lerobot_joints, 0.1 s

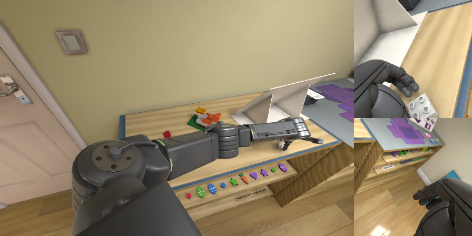R joints -10 122 19 108 103 -53 32, 503 -350 336, 0 0 -100, 100 0 0, 81, tips 13 -10 103, 18 89 104, 3 90 105, -11 90 102, -24 88 86. L joints 67 4 -57 36 25 -59 67, 742 110 42, 10 -18 -98, -87 -48 0, 44, tips 13 -11 104, 20 -67 105, 5 -68 105, -8 -34 55, -18 -33 50. Torso joints 674. Base. Head 55 42. Camera 102 67 571, 43 61 -67, 82 -58 0
{"right_j1.pos": -10.2, "right_j2.pos": 122.5, "right_j3.pos": 18.8, "right_j4.pos": 108.1, "right_j5.pos": 103.3, "right_j6.pos": -53.0, "right_j7.pos": 32.3, "right_grip.pos": 100, "right_thumb_x.pos": 12.5, "right_thumb_y.pos": -10.4, "right_thumb_z.pos": 103.3, "right_index_x.pos": 17.7, "right_index_y.pos": 89.0, "right_index_z.pos": 104.3, "right_middle_x.pos": 3.3, "right_middle_y.pos": 89.6, "right_middle_z.pos": 105.3, "right_ring_x.pos": -10.5, "right_ring_y.pos": 89.9, "right_ring_z.pos": 102.2, "right_little_x.pos": -23.7, "right_little_y.pos": 87.8, "right_little_z.pos": 85.8, "left_j1.pos": 66.6, "left_j2.pos": 4.4, "left_j3.pos": -57.1, "left_j4.pos": 35.5, "left_j5.pos": 24.7, "left_j6.pos": -58.6, "left_j7.pos": 66.6, "left_grip.pos": 55, "left_thumb_x.pos": 12.9, "left_thumb_y.pos": -10.8, "left_thumb_z.pos": 104.4, "left_index_x.pos": 19.8, "left_index_y.pos": -67.3, "left_index_z.pos": 105.2, "left_middle_x.pos": 5.1, "left_middle_y.pos": -67.7, "left_middle_z.pos": 105.2, "left_ring_x.pos": -8.5, "left_ring_y.pos": -33.8, "left_ring_z.pos": 55.2, "left_little_x.pos": -17.8, "left_little_y.pos": -32.7, "left_little_z.pos": 49.9, "t1.pos": 673.8, "forward.pos": 0.0, "left.pos": 0.0, "turn_left.pos": 0.0, "pan.pos": 54.9, "tilt.pos": 42.0}

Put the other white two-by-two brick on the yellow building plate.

{"right_j1.pos": -10.2, "right_j2.pos": 122.5, "right_j3.pos": 18.8, "right_j4.pos": 108.1, "right_j5.pos": 103.4, "right_j6.pos": -53.0, "right_j7.pos": 32.3, "right_grip.pos": 100, "right_thumb_x.pos": 12.5, "right_thumb_y.pos": -10.3, "right_thumb_z.pos": 103.3, "right_index_x.pos": 17.8, "right_index_y.pos": 89.0, "right_index_z.pos": 104.3, "right_middle_x.pos": 3.3, "right_middle_y.pos": 89.6, "right_middle_z.pos": 105.3, "right_ring_x.pos": -10.6, "right_ring_y.pos": 89.9, "right_ring_z.pos": 102.2, "right_little_x.pos": -23.7, "right_little_y.pos": 87.8, "right_little_z.pos": 85.8, "left_j1.pos": 66.3, "left_j2.pos": 3.3, "left_j3.pos": -57.2, "left_j4.pos": 33.0, "left_j5.pos": 24.3, "left_j6.pos": -56.6, "left_j7.pos": 66.5, "left_grip.pos": 44, "left_thumb_x.pos": 12.9, "left_thumb_y.pos": -14.8, "left_thumb_z.pos": 104.4, "left_index_x.pos": 19.8, "left_index_y.pos": -62.3, "left_index_z.pos": 105.1, "left_middle_x.pos": 5.1, "left_middle_y.pos": -62.6, "left_middle_z.pos": 105.2, "left_ring_x.pos": -8.5, "left_ring_y.pos": -33.7, "left_ring_z.pos": 55.3, "left_little_x.pos": -17.3, "left_little_y.pos": -32.8, "left_little_z.pos": 49.6, "t1.pos": 673.8, "forward.pos": 0.1, "left.pos": 0.0, "turn_left.pos": 0.0, "pan.pos": 54.8, "tilt.pos": 42.0}
